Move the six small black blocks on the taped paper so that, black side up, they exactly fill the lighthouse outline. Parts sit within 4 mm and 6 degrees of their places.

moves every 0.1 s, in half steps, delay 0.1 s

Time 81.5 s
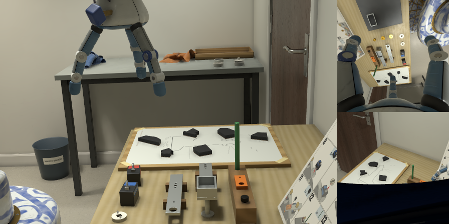C516 R481536422501600499430501571142t500418647i571541647m429541647e401474405

hold
B501502498
B503508491
B506517482
B509525473
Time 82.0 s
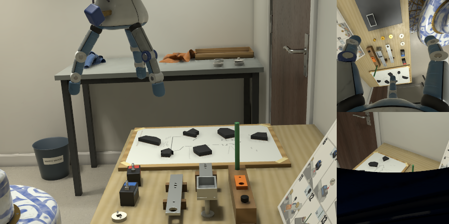C516 R480536423501600500431501573142t500418647i571541647m429541647e399474408

B512533465
B515540457
B519547449
B521552444
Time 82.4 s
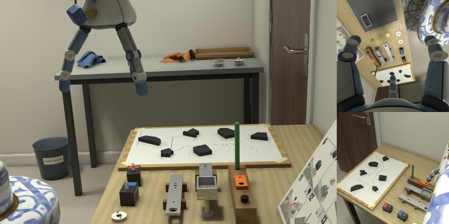C516 R473536428501600499441501581142t500418647i571541647m429541647e392474424

B523558438
B525561433
B527564430
B528566428
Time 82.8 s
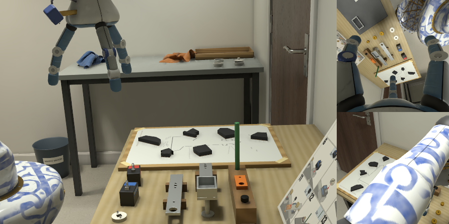C516 R465536440501600499459501591142t500418647i571541647m429541647e385474450

B529569425
B528568426
B527566428
B526563431
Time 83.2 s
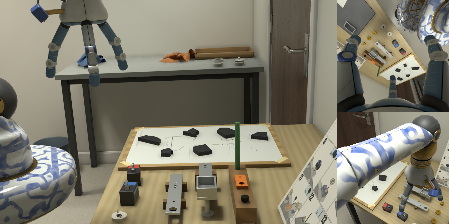C516 R459536452500600499477501597142t500418647i571541647m429541647e382474480

B524559436
B523556440
B520551446
B517544452
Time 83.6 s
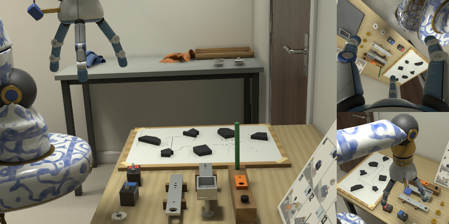C516 R456536464500600499495501600142t500418647i571541647m429541647e386474505

B515538459
B511530469
B508521478
B505512486
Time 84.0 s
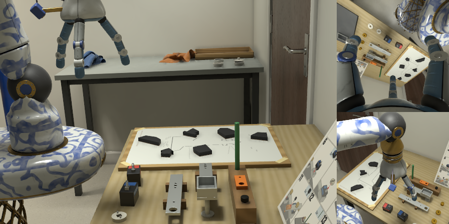C516 R455536471500600499505501600142t500418647i571541647m429541647e389474518

hold
hold
hold
hold
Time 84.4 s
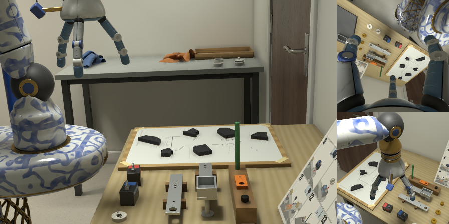C516 R455536471500600499506501600142t500418647i571541647m429541647e390474519

R510504507t500501500i499500500m501500500
R522508518500502500500t500507500i494497500m506497500
R544518535500504500500t500512500i490494500m510494500
R562530549500506500500t500511500i491494500m509494500
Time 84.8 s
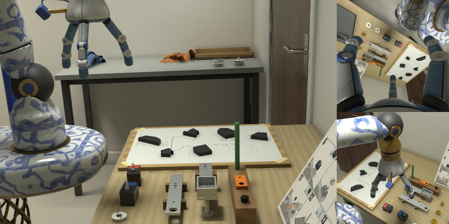C516 R462539476500600499507501600129t500427647i563536647m437536647e392474519

R575538556500508500500t500509499i491495499m509495499
R580542562500510500500t500506500i491495500m509495500
R581544563501508499500t500505500i490495500m510495500
R581546563501508499500t500505500i490494500m510494500
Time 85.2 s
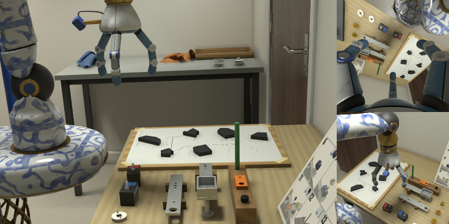C516 R479548488499600499513501599107t500436647i552530647m448530647e404472521

R581548563501508499500t500507500i490494500m510494500
R581550563500508497500t500508500i490494500m510494500
R583552565500508497500t500508500i490494500m510494500
R583550562501508499500t500508500i490494500m510494500
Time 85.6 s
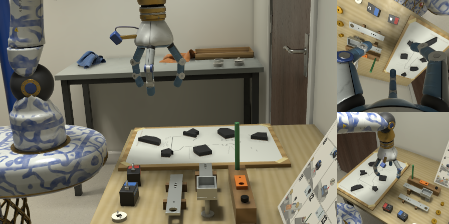C516 R496558502499600499519501598083t500445647i540523647m460523647e420473525

R583552562501508499500t500508500i490494500m510494500
R581552563500510497500t500509500i491495500m509495500
R581554563500510497500t500510500i495497500m505497500
R583554565501508499500t500512500i496498500m504498500
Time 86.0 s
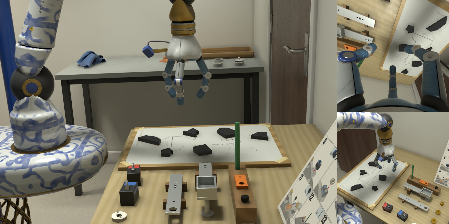C516 R511568513499600499525501597063t500454647i532518647m468518647e437478531

R584556564501508499500t500505500
R583554562500508497500t500508498i488493496m512493496
R583556562500508497500t500502500i499500500m501500500
R581556563502508496500t500504499i497498499m503498499e572558536
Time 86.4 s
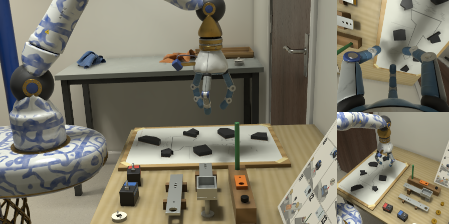C516 R528579526499600499530501595046t500464646i524514645m476514645e454488538

R581556563503508497500t500502501i505503502m495503502e570564536
R583556562501508499500i504502501m496502501
R583558562500508497500
R582558561500508497500
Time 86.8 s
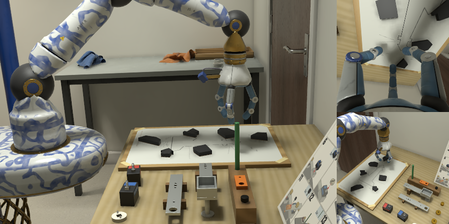C516 R548593540499600499537501593052t500466647i529517647m471517647e469503545

R579556561502508496500
R572552553503508497500
R555538541
R535524525500502497500
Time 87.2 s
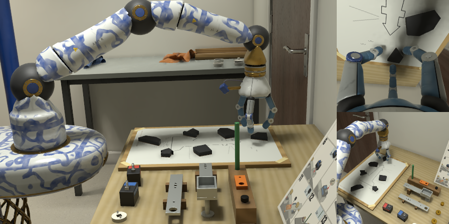C516 R560602550499600500541501591053t500466647i530517647m470517647e481522547

R518512510500502497500
hold
hold
R500500500
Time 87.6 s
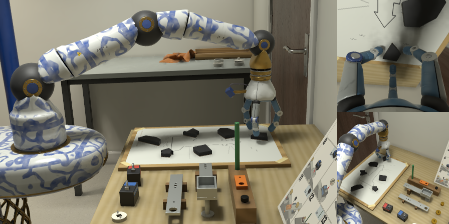C516 R562604551500600500541500591053t500466647i530517647m470517647e482526547

hold
R500500500
hold
hold
R503500500
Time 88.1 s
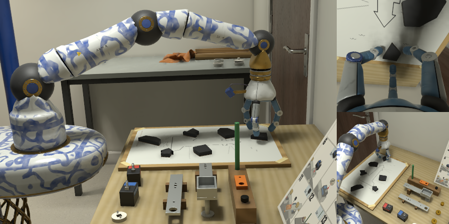C516 R562604551500600500541500591053t500466647i530517647m470517647e482526547

R506502500
R507508502500498500500
R506512503
R504514502
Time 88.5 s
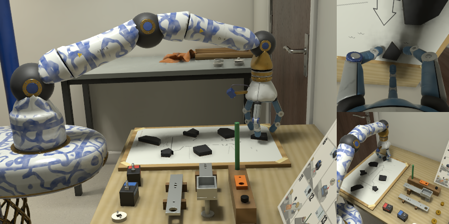C516 R563605552500600500541500591053t500466647i530517647m470517647e483528547

R503514500
R500512500
R497510500
hold
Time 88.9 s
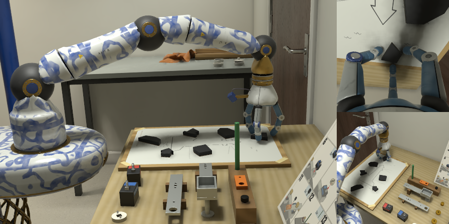C516 R563608552500600500541500591053t500466647i530517647m470517647e484529547

R500500500
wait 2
Rt500503500i497498500m503498500
Rt500509500i492496500m508496500
Rt500507500i494497500m506497500
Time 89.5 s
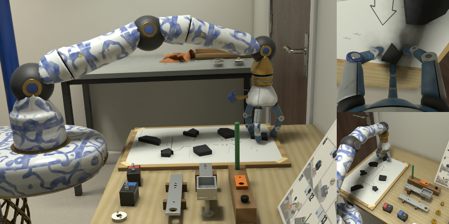C516 R564608552500600500541500591050t500467647i529517647m471517647e484529547

Rt500505499i494497498m506497498
Rt500502500i498499500m502499500
Rt500505500i496497500m504497500
Ri501500500
Rt500501500i499499500m501499500
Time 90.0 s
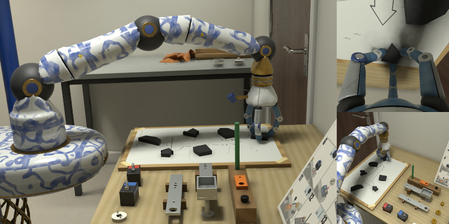C516 R564608552500600500541500591035t500475647i523513647m478513647e484529547

Rt500503498i495497498m505497498
Rt500506497i489494496m509495496
Rt500509496i488493495m511494495
hold
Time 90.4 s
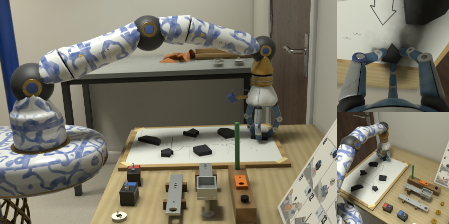C516 R564608552500600500541500591034t500476646i522513646m479512646e484529547

hold
R500484500
R500470500500502500500
R493458498500512500500
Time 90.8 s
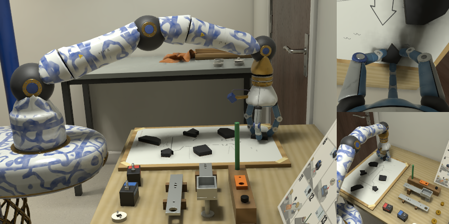C516 R564606552500600500541500591033t500476646i522513646m479512646e484528547

R487454498500524500500
R473464498499548501500
R462480495499570501500
R456492494499584501500e465450530
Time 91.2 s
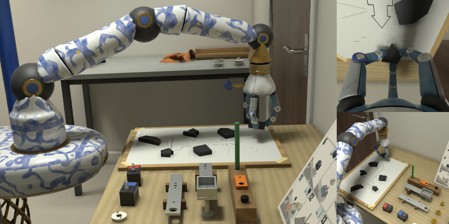C516 R560599551500600500562500578033t500476646i522513646m479512646e479519549

R451496494499592501500e462454533
R451500494500592503500e464462531
R451500494500592503500
R451498494499592501500
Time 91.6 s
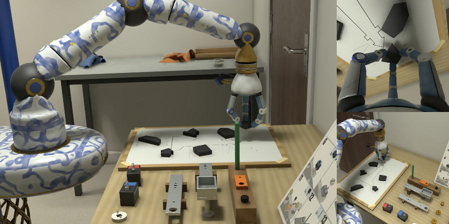C516 R550598550500600500597500524033t500476646i522513646m479512646e471510556

R451498494499592501500
R451498494500594503500
R452498496498592504500
R452498496497592503500e465486533
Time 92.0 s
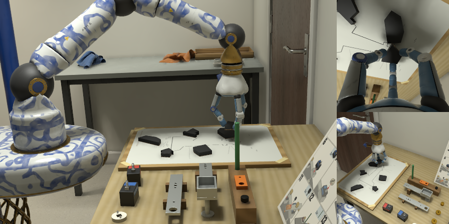C516 R539598549500600501591500458033t500476646i522513646m479512646e464504561

R451500494499592501500e465488533
R451506494499594501500e466490531
R452510493500592503500t500507497m511496495e471494530
R453514494500588503500
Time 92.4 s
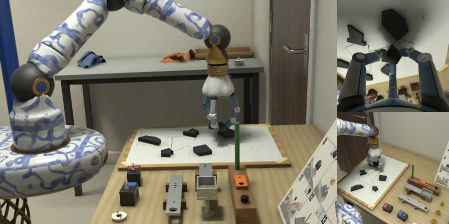C516 R528599548500600500537500407033t500476646i522513646m479512646e456502567

R458514496499580501500
R469516496499560501500
R480516497499538501500
R492512497499518501500
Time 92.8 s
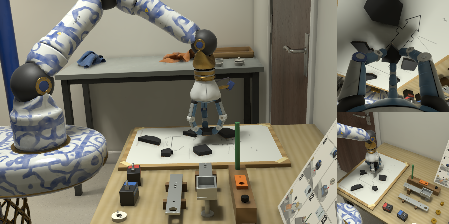C516 R521602547501600500495500400033t500476646i522512646m479513646e453502571

R497506500
Rt500507498i488495495m510495496
hold
hold
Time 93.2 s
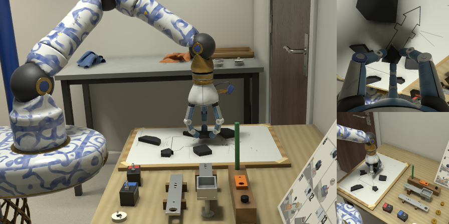C516 R521603547500600500490500400033t500476646i522513646m479513646e453502572

R503502500500502500500
R506504500500504500500
R506506500500504500500
R503510500
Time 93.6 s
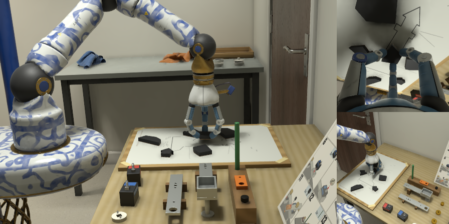C516 R521604547500600500489500401033t500476646i522513646m479513646e454503572

R501514499
R501514499
R500512500
R499510501
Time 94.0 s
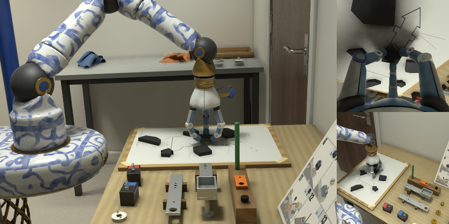C516 R522607547500600500488500401033t500476646i522513646m479513646e455505572

R499506501
R500504500
hold
hold
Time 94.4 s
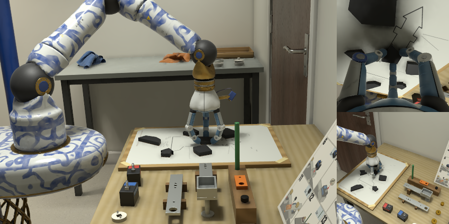C516 R522608547500600500488500401033t500476646i521513646m479512646e455505573

hold
Rt500504499i494498498m506498498
R500498500t500499500i499500500m501500500
Ri501500500m499500500
R500498500t500498500i501501500m499501500
R500498500t500498500i502501500m498501500
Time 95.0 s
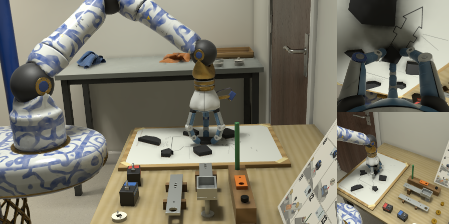C516 R522608547500600500488500401036t500474647i523513646m477513646e455505572

R500494500t500497500i502501500m498502500
R500486500t500492500i507504500m493504500
R499476501500498500500i506503500
R491468511500490500500
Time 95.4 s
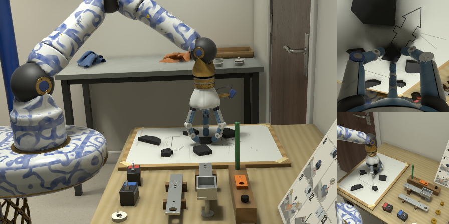C516 R522605547500600500489500401049t500467647i528516646m472516646e454503572

R481464526500476500500i502501500
R463472557500452500500e453470508
R449488578501436501500e447472511
R454508571501442501500e461482512
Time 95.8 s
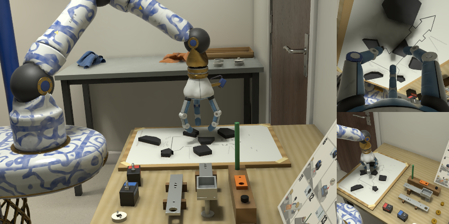C516 R515600558500600500519500402053t500466647i530517646m470517647e445497573

R470520544500462500500
R487518521500482500500
hold
R500502500
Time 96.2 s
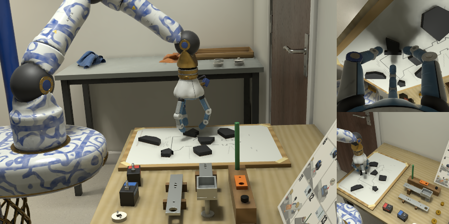C516 R511603564500600500536500407053t500466647i530517646m470517647e443497575

hold
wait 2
R501506501
R504514502
R503520500
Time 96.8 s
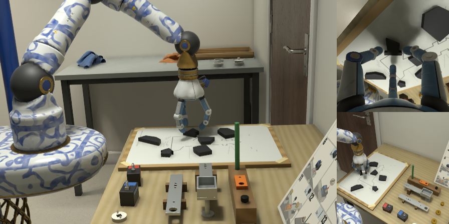C516 R511604564500600500536500407053t500466647i530517646m470517647e444498575

R501522499
R500516500
R499510501
hold
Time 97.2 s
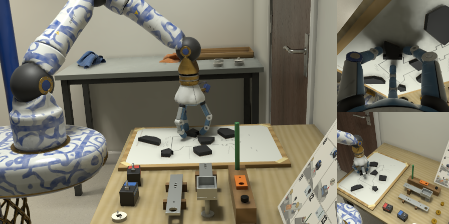C516 R512608564500600500536500407053t500466647i530517646m470517647e445499576

hold
hold
Rt500505500i495497500m505497500
Rt500511500i491495500m509494500
Rt500512500i490494500m510494500
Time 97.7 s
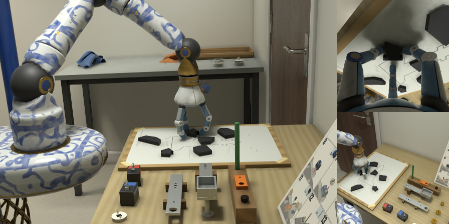C516 R512608564500600500536500407044t500470647i526515647m473515647e445499576

Rt500511500i490494500m510494500
Rt500502499i496498499m504498499
Rt500504497i493495496m505497497
Rt500507496i490492494m507496495
